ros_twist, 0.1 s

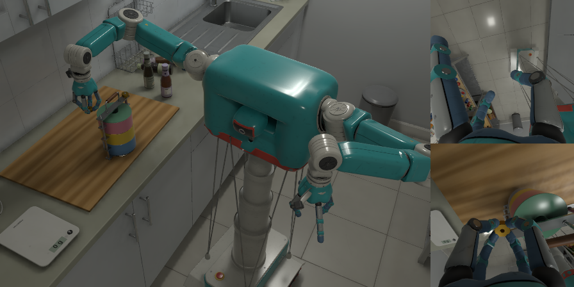R 364 -531 248, 0 -1 -100, -62 79 -1, 19, tips 0 -16 123, 16 0 123, 0 16 123, -16 0 123. L 363 344 300, 0 0 -100, 67 -74 0, 43, tips 0 28 123, 96 0 109, 0 -28 123, -96 0 108. Base. Camera 1108 555 1167, -62 -43 -66, -59 81 2

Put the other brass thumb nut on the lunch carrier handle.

right_twist: {linear: {x: -0.033, y: 0.128, z: 0.031}, angular: {x: -0.03, y: -0.02, z: 0.78}}
right_gripper: {position: 0.004}
right_thumb: {thumb_x: 0.000, thumb_y: 0.000, thumb_z: 0.000}
right_index: {index_x: 0.000, index_y: 0.000, index_z: 0.000}
right_middle: {middle_x: 0.000, middle_y: 0.000, middle_z: 0.000}
right_ring: {ring_x: 0.000, ring_y: 0.000, ring_z: 0.000}
left_twist: {linear: {x: 0.000, y: 0.000, z: 0.000}, angular: {x: 0.00, y: 0.00, z: 0.00}}
left_gripper: {position: 0.043}
left_thumb: {thumb_x: 0.000, thumb_y: 0.000, thumb_z: 0.000}
left_index: {index_x: 0.000, index_y: 0.000, index_z: 0.000}
left_middle: {middle_x: 0.000, middle_y: 0.000, middle_z: 0.000}
left_ring: {ring_x: 0.000, ring_y: 0.000, ring_z: 0.000}
cmd_vel: {linear: {x: 0.000, y: 0.000}, angular: {z: 0.00}}
